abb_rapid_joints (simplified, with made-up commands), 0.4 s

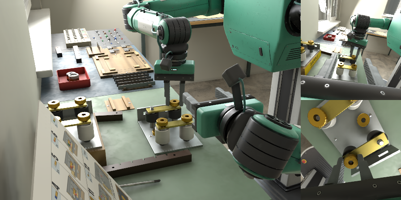R joints 85 0 -86 90 84 -94 29, 495 146 81, 1 1 -100, 87 -49 0, 29. L joints 39 46 0 71 134 -110 -63, 569 437 229, -10 -99 -5, -100 10 1, 58. Torso joints 488. Base. Camera 879 964 504, -32 -85 -42, -93 37 -3
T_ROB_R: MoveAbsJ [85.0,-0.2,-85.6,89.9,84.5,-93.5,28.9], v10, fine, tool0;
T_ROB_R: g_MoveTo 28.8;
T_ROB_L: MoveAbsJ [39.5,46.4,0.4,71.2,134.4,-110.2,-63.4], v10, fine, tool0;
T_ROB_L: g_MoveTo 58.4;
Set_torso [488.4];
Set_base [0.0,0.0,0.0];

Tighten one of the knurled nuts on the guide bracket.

T_ROB_R: MoveAbsJ [83.8,-0.4,-84.0,89.7,83.5,-95.5,82.9], v20, fine, tool0;
T_ROB_R: g_MoveTo 0.3;
T_ROB_L: MoveAbsJ [39.7,46.5,0.4,71.4,134.5,-110.1,-63.0], v10, fine, tool0;
Set_torso [486.1];
Set_base [0.2,0.1,0.0];
